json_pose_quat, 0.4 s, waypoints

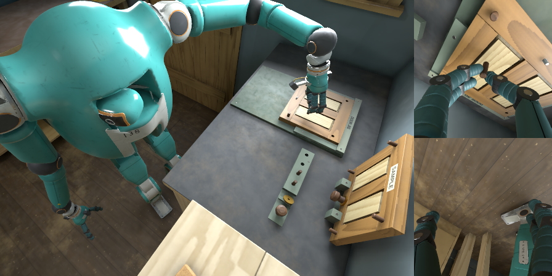R -34 -403 358, 23 4 -97, -78 61 -16, 126, tips 0 -75 146, 12 74 147, -12 74 147. L 473 486 932, 30 7 -95, -70 70 -17, 6, tips 0 10 145, 12 -8 146, -12 -17 146. Base. Camera 540 -124 1461, -39 39 -83, 72 70 -1
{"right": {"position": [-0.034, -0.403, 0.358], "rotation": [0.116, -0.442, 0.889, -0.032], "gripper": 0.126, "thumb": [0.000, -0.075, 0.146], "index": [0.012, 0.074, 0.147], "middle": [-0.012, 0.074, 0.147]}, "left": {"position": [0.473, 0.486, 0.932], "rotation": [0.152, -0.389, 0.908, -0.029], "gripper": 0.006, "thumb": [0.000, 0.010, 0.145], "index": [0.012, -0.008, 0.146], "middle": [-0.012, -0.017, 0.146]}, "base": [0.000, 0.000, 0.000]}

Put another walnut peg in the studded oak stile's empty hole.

{"left": {"position": [0.415, 0.598, 0.934], "rotation": [0.106, -0.478, 0.872, 0.031], "gripper": 0.000, "thumb": [0.000, 0.003, 0.142], "index": [0.012, 0.004, 0.141]}}
